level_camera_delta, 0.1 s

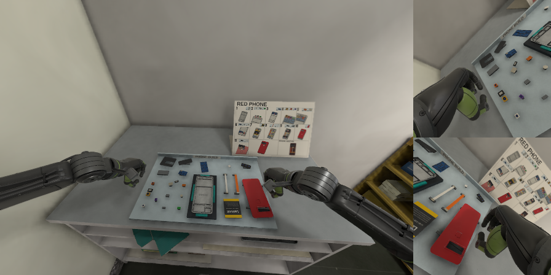R 242 485 301, 0 100 1, -7 -1 100, 5, tips 17 33 106, 18 61 108, 6 44 75, -10 40 66, -21 39 60. L -270 474 336, 0 100 0, -19 0 -98, 5, tips 18 -32 106, 18 -61 108, 6 -44 74, -10 -40 66, -21 -39 60. Base. Camera 558, 0 61 79, 100 0 0

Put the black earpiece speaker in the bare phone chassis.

R501502500500500500501t500500500i500500500m500500500l500500500 L499511500501501500501t500500499i501500499m500500500r500500500l500500500 B500500500
